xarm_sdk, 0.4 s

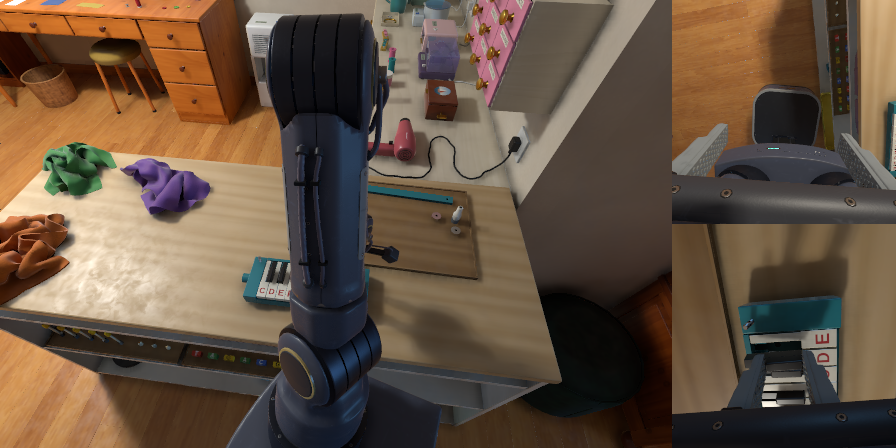R 117 -433 856, 2 -9 -100, -24 97 -9, 36. L 374 43 1175, 0 0 -100, 0 -100 0, 110. Base. Head -68 52. Camera -1 -71 1535, 23 -57 -79, -93 -37 0
right.set_servo_cartesian([117.3, -432.7, 855.7, -174.6, -0.1, -166.0])
right.set_gripper_position(276)
left.set_servo_cartesian([374.5, 43.2, 1174.8, -179.9, 0.1, 0.0])
left.set_gripper_position(850)
base.move(0.0, 0.0, 0.0)
head.move(-68.2, 51.8)

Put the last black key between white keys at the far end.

right.set_servo_cartesian([117.0, -433.9, 852.6, -174.7, -0.3, -165.6])
right.set_gripper_position(3)
left.set_servo_cartesian([374.7, 43.0, 1174.7, -179.9, 0.1, 0.0])
